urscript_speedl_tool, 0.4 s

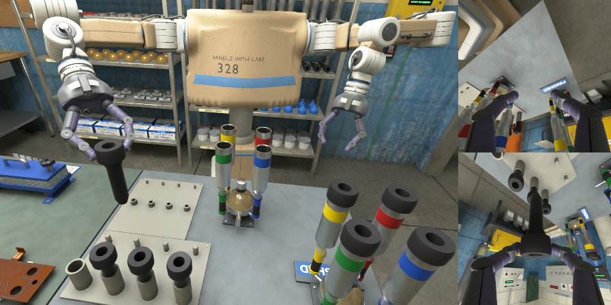R -223 250 395, 43 70 -56, 79 0 61, 43, tips 0 -28 145, 0 32 146. L 325 357 622, -21 94 -28, 79 0 -61, 54, tips 0 36 146, 0 -35 147. Base. Camera 1357, 1 54 84, 100 -3 0

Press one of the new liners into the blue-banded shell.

speedl(in_tool([-0.114, 0.211, -0.033, 0.00, 0.00, 0.00]), a=5) # right
rq_move(197) # right
set_thumb([0.000, 0.000, 0.000]) # right
set_index([0.000, 0.000, 0.000]) # right
speedl(in_tool([0.001, 0.001, 0.000, 0.00, 0.00, 0.00]), a=5) # left
rq_move(145) # left
set_thumb([0.000, 0.000, 0.000]) # left
set_index([0.000, 0.000, 0.000]) # left
set_base([0.000, 0.000, 0.000])
